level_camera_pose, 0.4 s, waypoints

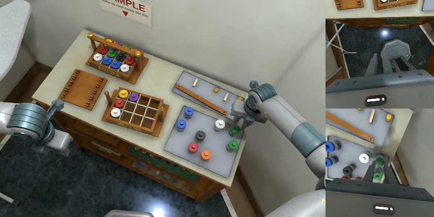R 349 995 399, 0 100 0, 97 0 -24, 30. L -301 839 238, 0 100 0, 96 0 -29, 17. Base. Camera 1087, 3 90 43, 100 -3 0
R587749350500600500597500476030 L425710310500600500596500471017 B500500500

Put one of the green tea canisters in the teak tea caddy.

R587754350
